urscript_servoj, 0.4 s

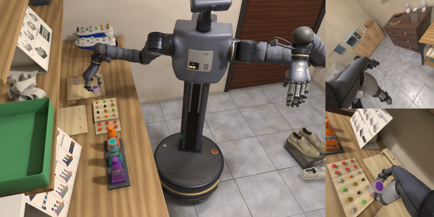R joints -44 17 83 123 66 -87 -5, 133 -578 157, 3 14 -99, 80 -60 -6, 34, tips 15 21 124, 24 70 125, 6 71 125, -10 42 56, -22 41 51. L joints 114 79 -69 118 91 -98 39, 421 354 471, 0 0 -100, -100 0 0, 96, tips 15 12 123, 21 -106 124, 4 -106 125, -13 -107 122, -28 -104 102. Torso joints 740. Base. Camera 1352 -10 1184, -73 -10 -68, -15 99 1
servoj([-0.7608, 0.2990, 1.4554, 2.1391, 1.1490, -1.5123, -0.0828]) # right
rq_move(164) # right
set_thumb([0.015, 0.021, 0.124]) # right
set_index([0.024, 0.070, 0.125]) # right
set_middle([0.006, 0.071, 0.125]) # right
set_ring([-0.010, 0.042, 0.056]) # right
set_little([-0.022, 0.041, 0.051]) # right
servoj([1.9862, 1.3796, -1.2085, 2.0611, 1.5966, -1.7112, 0.6760]) # left
rq_move(0) # left
set_thumb([0.015, 0.012, 0.123]) # left
set_index([0.021, -0.106, 0.124]) # left
set_middle([0.004, -0.106, 0.125]) # left
set_ring([-0.013, -0.107, 0.122]) # left
set_little([-0.028, -0.104, 0.102]) # left
set_torso([0.740])
set_base([0.000, 0.000, 0.0000])

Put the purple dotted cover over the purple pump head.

servoj([-0.6622, 0.4932, 1.2669, 2.2352, 1.0373, -1.5884, 0.2578]) # right
rq_move(203) # right
set_thumb([0.016, 0.041, 0.119]) # right
set_index([0.023, 0.060, 0.123]) # right
set_middle([0.005, 0.062, 0.123]) # right
set_ring([-0.010, 0.044, 0.055]) # right
set_little([-0.021, 0.041, 0.051]) # right
set_base([0.000, 0.000, -0.0002])
